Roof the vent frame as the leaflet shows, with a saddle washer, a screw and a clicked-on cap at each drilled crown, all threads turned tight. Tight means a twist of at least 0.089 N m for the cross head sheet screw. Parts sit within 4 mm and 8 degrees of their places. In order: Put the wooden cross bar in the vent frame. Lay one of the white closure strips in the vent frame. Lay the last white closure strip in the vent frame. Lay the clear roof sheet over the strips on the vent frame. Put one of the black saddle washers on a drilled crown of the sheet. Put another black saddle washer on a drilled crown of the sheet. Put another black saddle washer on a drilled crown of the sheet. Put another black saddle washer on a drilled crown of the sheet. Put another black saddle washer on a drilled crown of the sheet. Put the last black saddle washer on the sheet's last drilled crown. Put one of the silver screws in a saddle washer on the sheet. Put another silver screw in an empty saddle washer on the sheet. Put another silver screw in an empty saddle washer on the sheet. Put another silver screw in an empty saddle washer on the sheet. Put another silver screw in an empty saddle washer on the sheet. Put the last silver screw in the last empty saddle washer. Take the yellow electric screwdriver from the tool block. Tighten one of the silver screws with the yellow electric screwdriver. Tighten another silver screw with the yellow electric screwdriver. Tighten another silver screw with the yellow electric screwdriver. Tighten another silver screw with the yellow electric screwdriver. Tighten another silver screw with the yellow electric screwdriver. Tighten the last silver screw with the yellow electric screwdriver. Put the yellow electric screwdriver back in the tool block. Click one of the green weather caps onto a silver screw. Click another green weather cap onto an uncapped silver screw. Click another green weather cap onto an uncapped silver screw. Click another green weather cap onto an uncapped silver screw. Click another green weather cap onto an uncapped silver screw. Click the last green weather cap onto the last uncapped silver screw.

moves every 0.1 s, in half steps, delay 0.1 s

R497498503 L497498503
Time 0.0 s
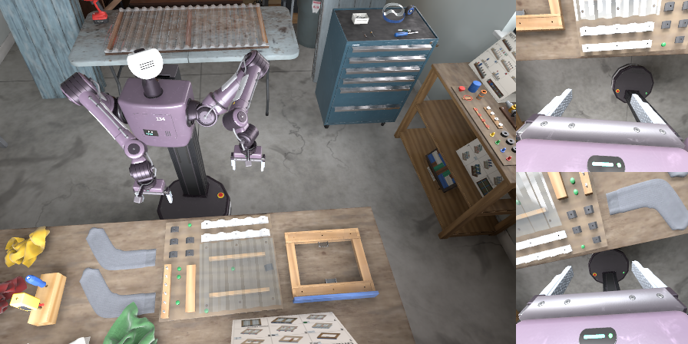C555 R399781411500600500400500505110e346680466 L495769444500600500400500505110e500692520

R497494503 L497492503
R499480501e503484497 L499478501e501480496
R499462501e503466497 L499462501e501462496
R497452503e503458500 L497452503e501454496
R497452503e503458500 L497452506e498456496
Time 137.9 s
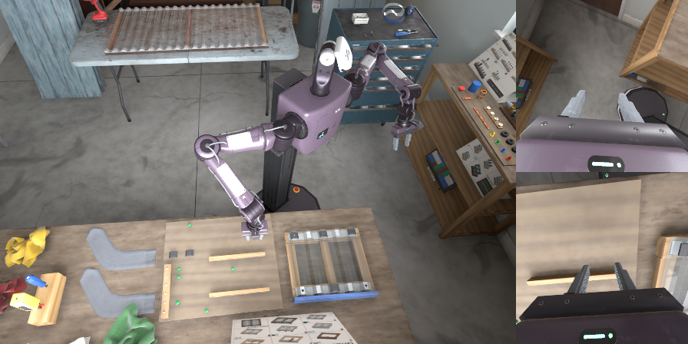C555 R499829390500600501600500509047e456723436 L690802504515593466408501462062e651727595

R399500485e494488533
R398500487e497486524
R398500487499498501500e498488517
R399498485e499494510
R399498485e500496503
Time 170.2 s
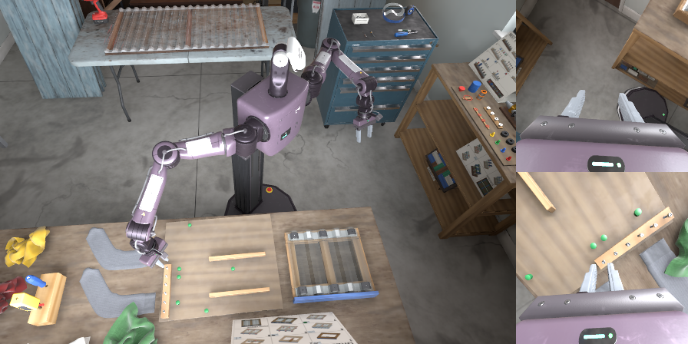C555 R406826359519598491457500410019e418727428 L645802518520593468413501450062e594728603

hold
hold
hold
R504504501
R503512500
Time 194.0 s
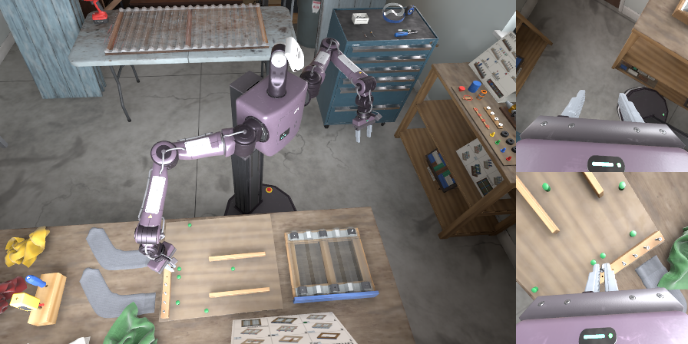C555 R422821354518598491457500410008e418723428 L644802518520593468413501450062e594728603

R603500530e491518533
R603498530
R603498530
R604498531
R604500531
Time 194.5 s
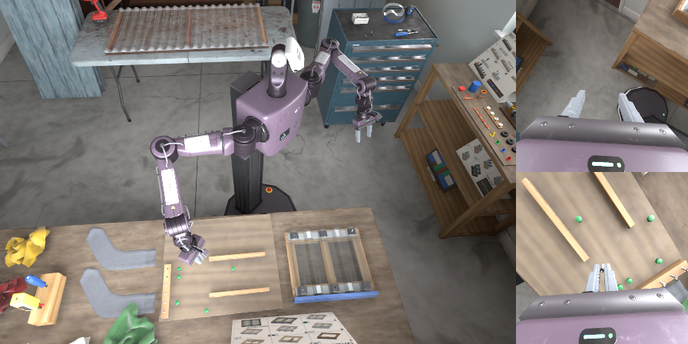C555 R448821361518598491457500410008e417726434 L645802518520593468413501450062e594728603

R603500530e501516487
R602500529e505518477
R602500529e506512473
R602500532e510512463
R602498532
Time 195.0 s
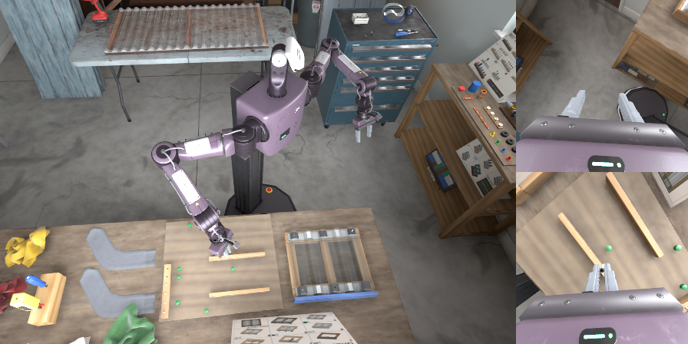C555 R477821369519598491457500410008e418729430 L645802518520593468413501450062e594727603

R602498532
R603500530
R602498529
R600498530
R600498530
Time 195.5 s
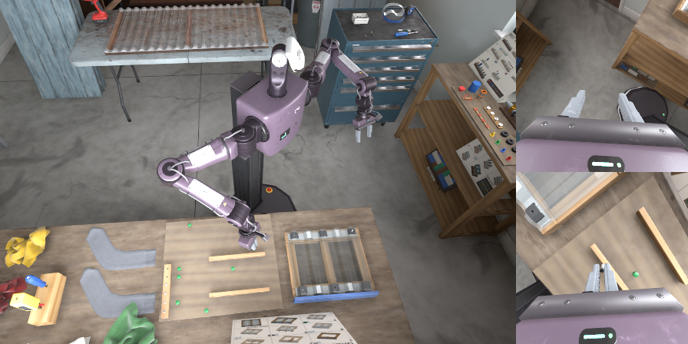C555 R505821377518598491457500410008e425730411 L645802518520593468413501450062e594727603

R600500530
R602500532
R602498532
R603498530
R602498529e618492435
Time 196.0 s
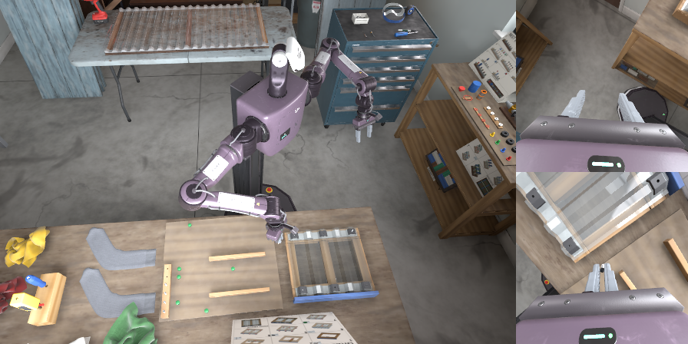C555 R533821386518598491457500410008e448729387 L645802518520593468413501450062e594727603

R600498530e624486446
R600496530
R600498530
R600498530
R600498530
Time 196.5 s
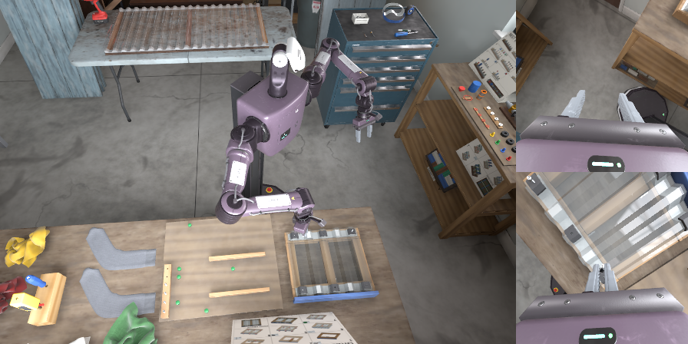C555 R565821394518598491457500410008e488727374 L645802518520593468413501450062e594728603

R594498528e608500504
R582500524e592498509
R554504518
R529506510
R509504503
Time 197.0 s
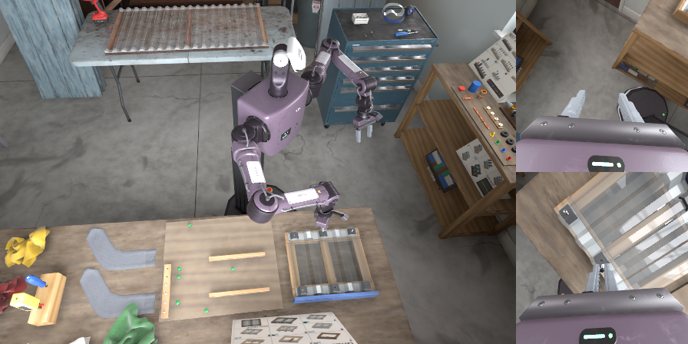C555 R584822400518598491457500410008e507728376 L645802518519593468413501450062e594727603

R500500500
hold
hold
hold
hold
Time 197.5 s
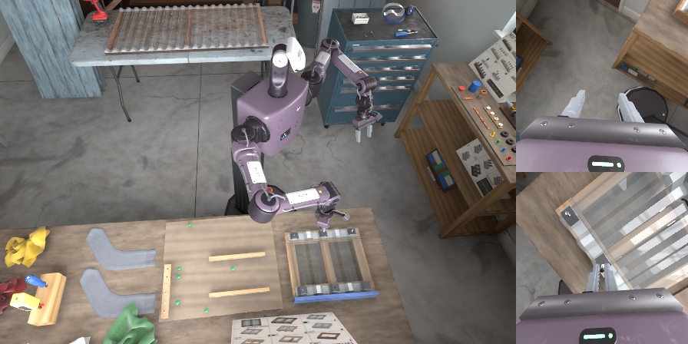C555 R584822400519598491457500410008e509728376 L645802518520593468413501450062e594727603

R497500497
R496500496
hold
R496498499
hold
hold
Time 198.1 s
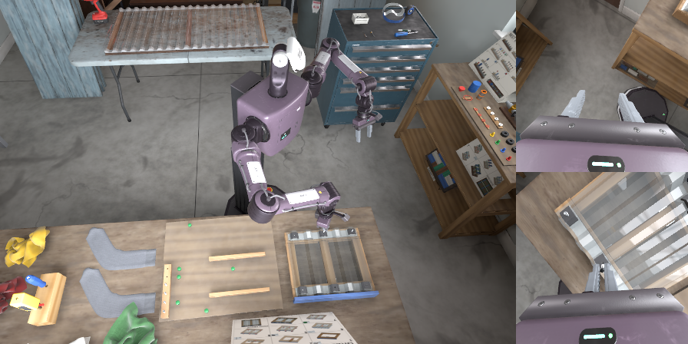C555 R584822400519598491457500410008e509728376 L645802518520593468413501450062e594727603

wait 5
R497506500501500499500
R499514499504500498500
R499516499
R497512500
R499510501
